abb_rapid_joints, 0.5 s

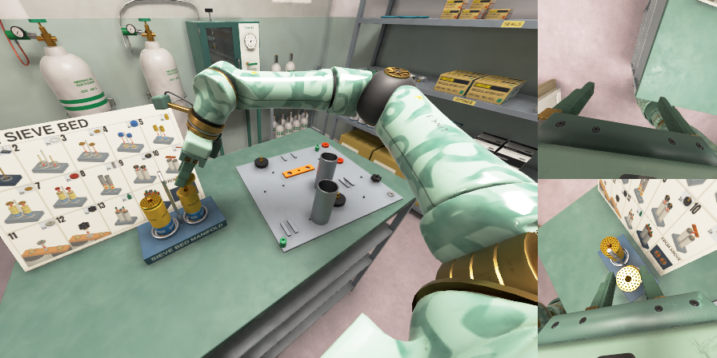R joints 112 39 -95 97 -94 69 -28, 560 -80 180, 21 50 -84, 92 -40 0, 42. L joints 156 74 -127 110 154 -127 78, 409 407 232, 0 0 -100, 0 -100 0, 110. Torso joints 274. Base. Head -34 40. Camera 163 -47 458, 63 -43 -65, -56 -83 0
T_ROB_R: MoveAbsJ [112.4,38.7,-95.4,97.5,-93.9,68.9,-28.5], vmax, fine, tool0;
T_ROB_R: g_MoveTo 42.1;
T_ROB_L: MoveAbsJ [156.1,73.9,-127.1,109.6,154.1,-127.3,78.2], vmax, fine, tool0;
T_ROB_L: g_MoveTo 110.0;
Set_torso [274.0];
Set_base [0.0,0.0,0.0];
Set_head [-34.3,40.2];

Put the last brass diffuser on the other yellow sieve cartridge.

T_ROB_R: MoveAbsJ [111.8,37.8,-95.6,97.1,-94.9,67.8,-25.9], vmax, fine, tool0;
T_ROB_R: g_MoveTo 32.3;
Set_base [0.1,0.2,0.0];
Set_head [-34.2,40.2];
